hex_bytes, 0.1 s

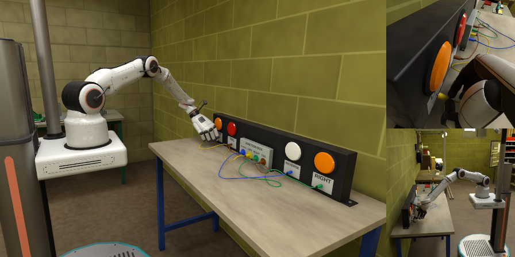R 134 433 1423, 37 90 24, 46 5 -89, 0, tips 25 54 155, 26 80 158, 9 61 105, -14 57 94, -30 55 85. Base. Camera 452, 0 24 97, 100 -1 0

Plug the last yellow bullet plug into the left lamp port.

800800800800800800FFF8098367E880E7D47E98007E77CD8017F77D38008007DA800800800
